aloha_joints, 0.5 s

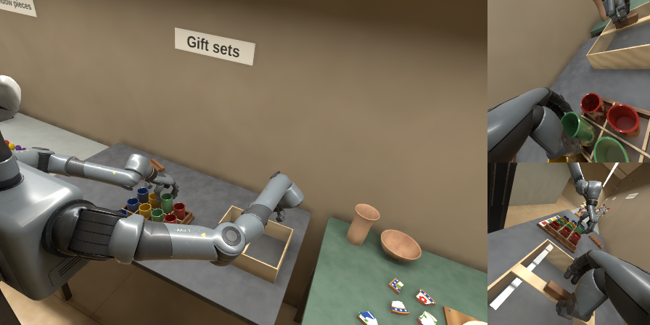R joints 43 61 -28 57 107 -95 -91, 572 -433 951, -1 4 -100, 2 100 4, 41, tips 16 18 124, 26 76 125, 6 75 124, -13 40 67. L joints 51 38 -68 108 30 -66 55, 555 -33 935, 1 2 -100, -88 47 0, 43, tips 17 -17 124, 26 -77 125, 6 -75 124, -13 -42 59. Torso joints 705. Base. Camera -206 -624 1737, 80 27 -53, 39 -91 12
[0.896, 0.657, -1.187, 1.892, 0.532, -1.157, 0.959, 0.44, 0.017, -0.017, 0.124, 0.026, -0.077, 0.125, 0.006, -0.075, 0.124, -0.013, -0.042, 0.059, 0.753, 1.066, -0.493, 1.003, 1.865, -1.651, -1.582, 0.43, 0.016, 0.018, 0.124, 0.026, 0.076, 0.125, 0.006, 0.075, 0.124, -0.013, 0.040, 0.067, 0.705, 0.000, 0.000, 0.000]

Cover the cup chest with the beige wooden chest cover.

[0.861, 0.636, -1.213, 1.844, 0.482, -1.107, 0.963, 0.29, 0.018, -0.026, 0.122, 0.026, -0.070, 0.123, 0.006, -0.072, 0.123, -0.013, -0.042, 0.058, 0.749, 1.028, -0.503, 0.957, 1.840, -1.631, -1.620, 0.10, 0.018, 0.043, 0.118, 0.025, 0.060, 0.122, 0.006, 0.062, 0.121, -0.013, 0.040, 0.064, 0.705, 0.000, 0.000, 0.000]
